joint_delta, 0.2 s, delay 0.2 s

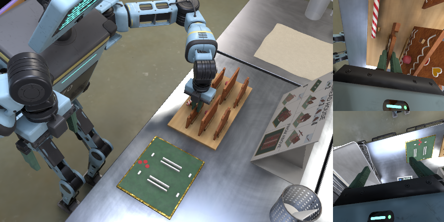R joints 170 55 -102 100 -52 115 -129, 379 -311 428, 1 0 -100, 0 100 0, 110. L joints 117 52 -99 106 89 -83 -36, 493 268 70, 0 0 -100, 100 0 0, 11. Torso joints 421. Base. Camera 767 -546 1045, -29 57 -77, 85 52 7

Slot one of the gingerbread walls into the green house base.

L505501504501505493500496 B500500500
